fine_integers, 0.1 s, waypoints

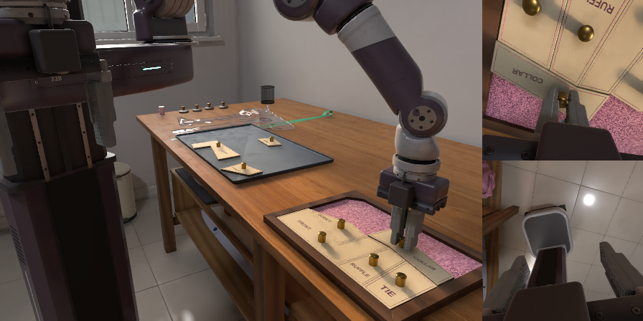R 304 -174 276, 0 0 -100, 0 -100 0, 94. L 560 260 36, 0 -1 -100, -97 22 0, 14. Base. Camera 671 -324 380, -59 73 -34, 78 62 -3
30372,-17369,27615,31411,-2,-36,9400,56010,25987,3552,19533,-24526,118,1392,0,0,0

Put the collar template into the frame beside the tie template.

30382,-17317,27618,31415,-1,-19,9400,55980,25887,3371,19447,-24700,63,0,51,-43,7
